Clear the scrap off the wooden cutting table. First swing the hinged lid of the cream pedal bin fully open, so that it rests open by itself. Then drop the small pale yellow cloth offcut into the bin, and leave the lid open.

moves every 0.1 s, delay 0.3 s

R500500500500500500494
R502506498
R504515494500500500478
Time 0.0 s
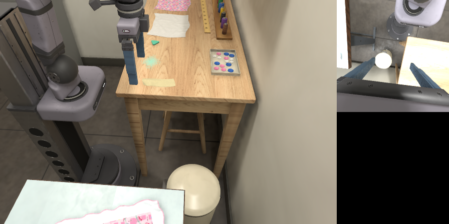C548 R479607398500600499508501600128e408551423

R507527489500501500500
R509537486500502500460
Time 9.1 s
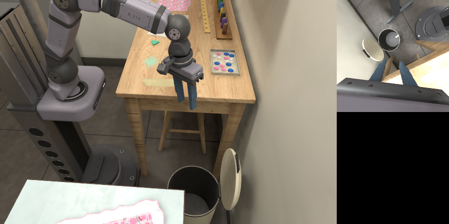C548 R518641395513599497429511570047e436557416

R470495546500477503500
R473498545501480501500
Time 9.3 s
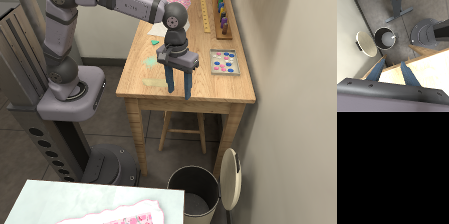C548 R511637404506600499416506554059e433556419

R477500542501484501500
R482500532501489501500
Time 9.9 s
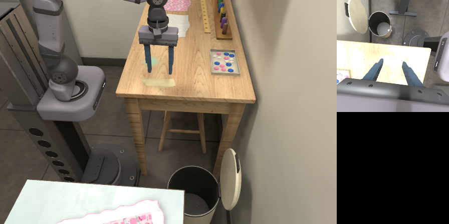C548 R495635432500600499401500513069e420552425

R500500501500500500500
hold
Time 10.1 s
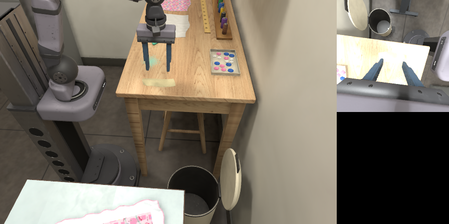C548 R493635435500600500400500510069e419552425

hold
R500510499
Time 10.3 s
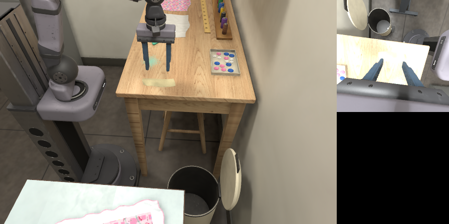C548 R493635435500600500401500510069e419552425

R500521498
R500528497500501500500
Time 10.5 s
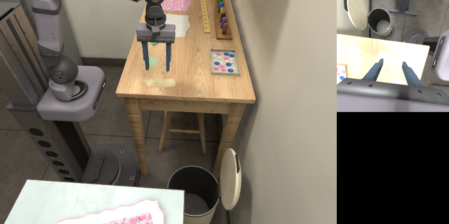C548 R493635435500600500400500510069e419552425

R500530497
R500525498
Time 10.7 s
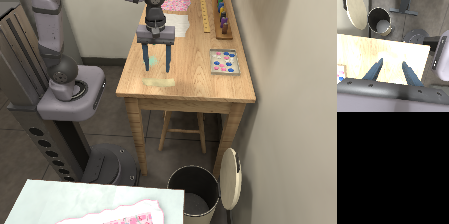C548 R493638435500600500400500510069e419552425

R500519499
R499513499
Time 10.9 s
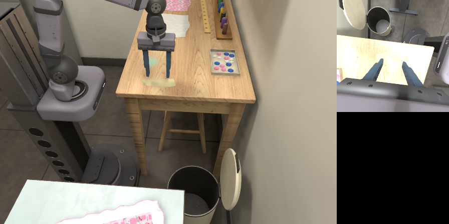C548 R493644434500600500401500511069e420552425

R499509499500500500497
R499506499
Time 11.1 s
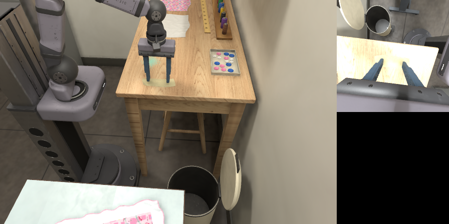C548 R493649434500600500401500511069e422552425

R500506499500500501490
R500507499500500500490
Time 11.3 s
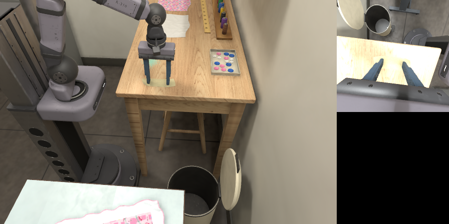C548 R493651434500600500401500511069e423553426

R500508499500500500490
hold
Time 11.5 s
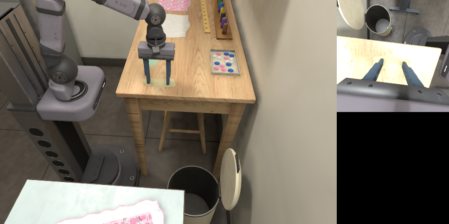C548 R493651434500600500401500511069e423553426

R499508500500500501490
R499508500500500501490
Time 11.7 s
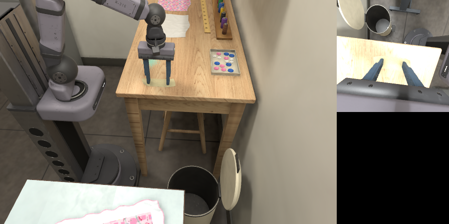C548 R493651434500600500401500511061e423552426

R499508500500500500490
R499507500500500500490
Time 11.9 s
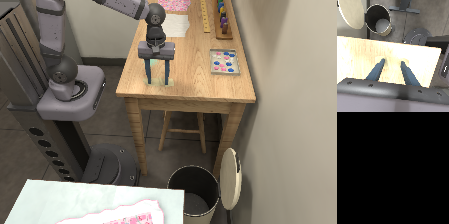C548 R493651434500600500401500511057e423553426

R500507500500500501490
R500506500500500501490
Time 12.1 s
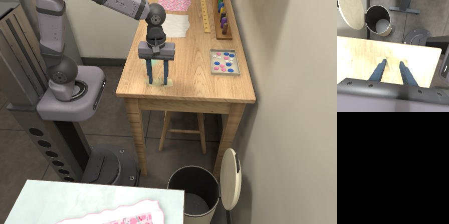C548 R493651434501600500401501511040e423553426

R499504500500500500490
R499494500500500500490
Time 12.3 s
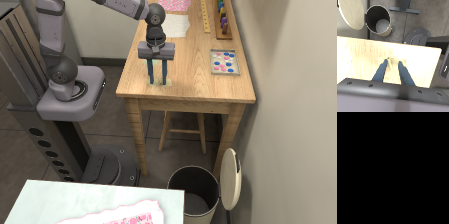C548 R493651434500600500401500511030e423553426

R499482500500500501490
R501469500501500500490
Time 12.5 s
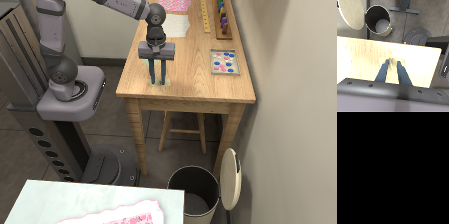C548 R493651434500600500401500511020e423553426

R501464500501500500495
R500466500
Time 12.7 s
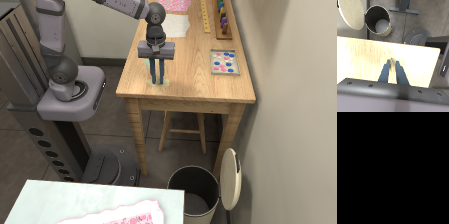C548 R493650434500600499401500511010e422553426

R500473500
R500485500
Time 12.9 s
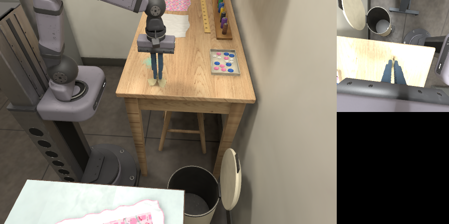C548 R493642434500600500401500511002e420552425

hold
hold
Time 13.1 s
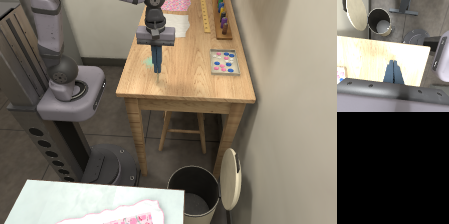C548 R493636434500600500401500511002e419552425

hold
hold
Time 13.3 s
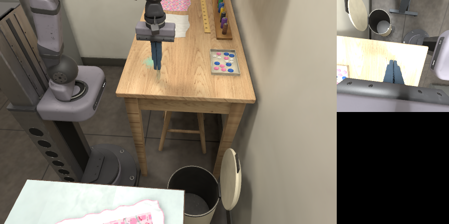C548 R493633434500600500401500511002e418552425

hold
R503500490500503500500
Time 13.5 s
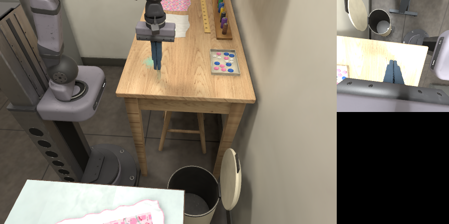C548 R493633434500600500401500511002e418552425

R507499478500506500500
R511501465500510500500
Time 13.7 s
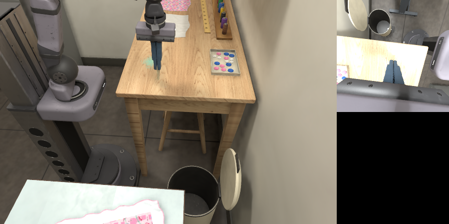C548 R493633434500600500401500511002e418552425

R514505457499514500500
R516511452499519499500
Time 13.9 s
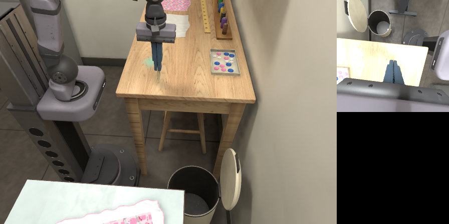C548 R494633431500600500401500514002e418552425

R517517452500521498500
R517523455500523498500
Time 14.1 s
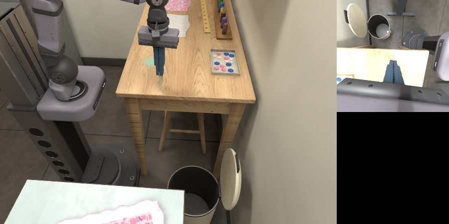C548 R496633422500600500403500522002e420552424

R517529458499525498500
R517535462499527498500
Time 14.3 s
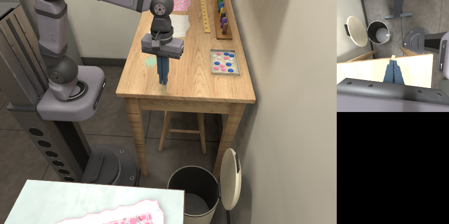C548 R499636412500600500407500537002e424553422

R516539466499528497500
R515542471499528497500
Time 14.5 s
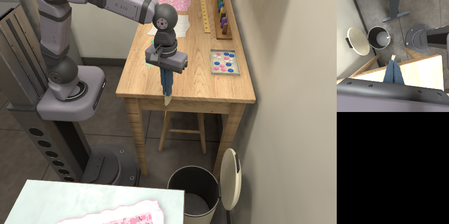C548 R503641402502600501415501553002e428554419

R514543475499528497500
R514544477500528497500
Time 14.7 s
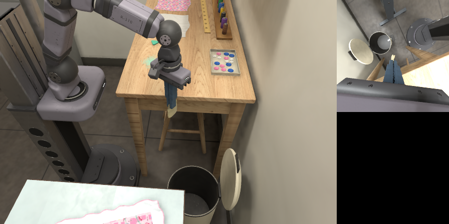C548 R506649394503600500428503569002e433556416

R514545479500528496500
R514547481500528496500
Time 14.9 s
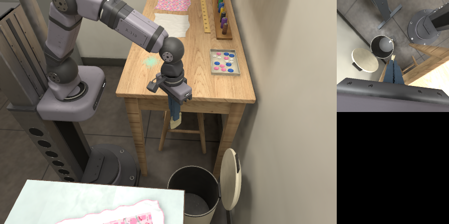C548 R509658388505600499444504583002e438559413

R513548483501527496500
R514549484501526496500
